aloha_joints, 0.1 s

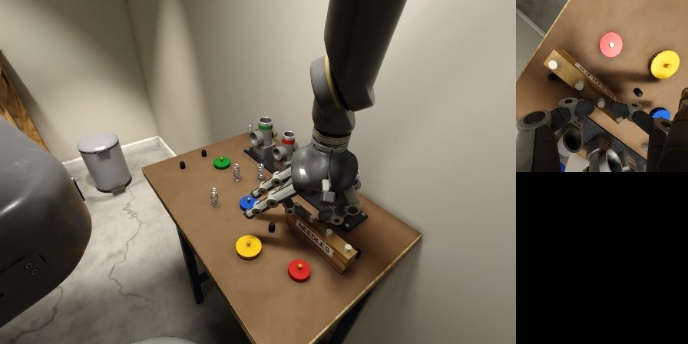R joints 46 48 28 118 -59 31 -101, 484 -168 65, 0 0 -100, -41 91 0, 22, tips 0 -24 158, 30 125 157, 0 21 160, -30 124 157. Torso joints 886. Camera 118 -279 458, 65 45 -61, 58 -81 3
[0.809, 0.839, 0.488, 2.063, -1.028, 0.534, -1.754, 0.14, 0.000, -0.024, 0.158, 0.030, 0.125, 0.157, 0.000, 0.021, 0.160, -0.030, 0.124, 0.157, 0.886]

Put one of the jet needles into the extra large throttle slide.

[0.809, 0.839, 0.488, 2.063, -1.028, 0.534, -1.754, 0.13, 0.000, -0.021, 0.158, 0.030, 0.125, 0.157, 0.000, 0.019, 0.160, -0.030, 0.125, 0.157, 0.886]
